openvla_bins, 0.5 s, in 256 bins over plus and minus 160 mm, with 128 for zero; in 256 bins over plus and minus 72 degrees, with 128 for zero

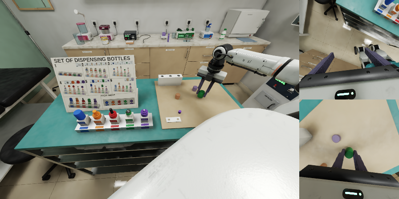R 336 -40 646, 0 69 72, 78 45 -44, 34. L -404 198 130, 0 69 72, 81 -42 41, 128. Base. Head -36 46. Camera 481, 0 -69 -72

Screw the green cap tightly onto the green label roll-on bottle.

67 129 90 128 107 106 57 128 128 128 128 128 128 255 128 128 128 128 128
